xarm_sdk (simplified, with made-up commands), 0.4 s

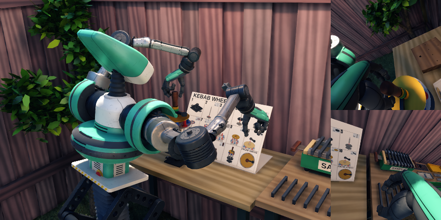R 390 -393 302, 5 16 -99, 94 -34 -1, 34, tips 15 22 124, 24 71 126, 6 71 126, -10 40 66, -22 39 59. L 406 52 356, 0 0 -100, 49 -87 0, 39, tips 15 -20 124, 24 -73 125, 7 -74 125, -10 -40 66, -21 -39 59. Base. Camera -680 -1113 888, 62 70 -36, 74 -67 -5
right.set_servo_cartesian([389.9, -392.9, 301.9, -179.5, -9.9, 70.0])
right.set_gripper_position(300)
right.move_thumb(15.1, 22.4, 124.4)
right.move_index(23.8, 71.1, 125.6)
right.move_middle(5.9, 71.4, 125.5)
right.move_ring(-9.8, 40.1, 65.9)
right.move_little(-21.6, 38.9, 59.4)
left.set_servo_cartesian([405.9, 51.8, 355.6, 179.9, -0.1, 29.1])
left.set_gripper_position(341)
left.move_thumb(14.8, -19.9, 124.3)
left.move_index(24.2, -73.2, 125.2)
left.move_middle(6.6, -73.8, 125.2)
left.move_ring(-9.7, -40.2, 66.1)
left.move_little(-21.3, -39.3, 59.3)
base.move(0.0, 0.0, 0.0)

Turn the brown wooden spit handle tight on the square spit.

right.set_servo_cartesian([390.5, -392.3, 302.0, -179.5, -9.9, 69.9])
right.set_gripper_position(297)
right.move_thumb(15.3, 23.2, 124.4)
right.move_ring(-9.9, 40.3, 65.8)
right.move_little(-20.9, 39.6, 58.6)
left.set_servo_cartesian([406.1, 51.6, 356.0, 180.3, 0.3, 26.8])
left.set_gripper_position(255)
left.move_thumb(14.8, -24.9, 124.3)
left.move_index(23.2, -68.2, 125.2)
left.move_middle(6.6, -68.8, 125.2)
left.move_ring(-9.7, -40.4, 65.5)
left.move_little(-21.3, -39.5, 59.3)
base.move(0.0, 0.1, 0.0)
